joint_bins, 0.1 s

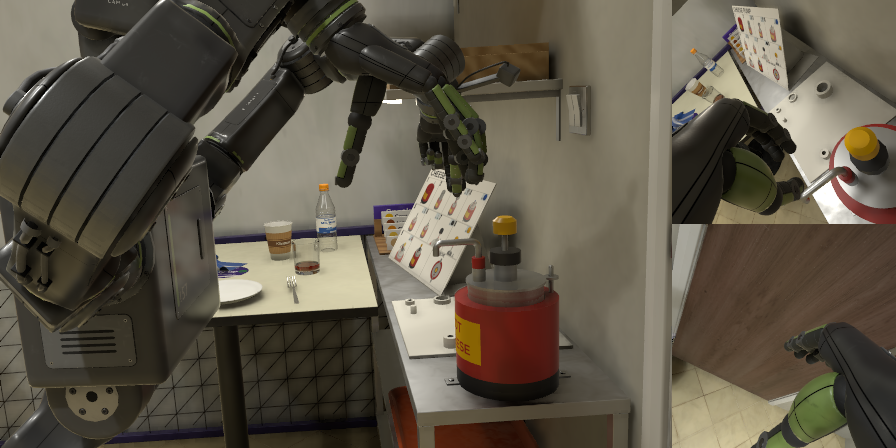R joints 128 55 -75 116 -83 103 -118, 379 -211 424, 0 0 -100, 100 0 0, 96, tips 15 -12 123, 21 106 124, 4 106 125, -13 107 122, -28 104 102. L joints 139 28 -125 95 101 -108 133, 475 249 342, 7 4 -100, -9 -99 -5, 24, tips 15 -28 125, 23 -67 125, 6 -66 125, -10 -40 66, -21 -39 60. Torso joints 340. Base. Camera 356 -836 501, -7 98 -19, 100 6 -6

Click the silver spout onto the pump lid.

done
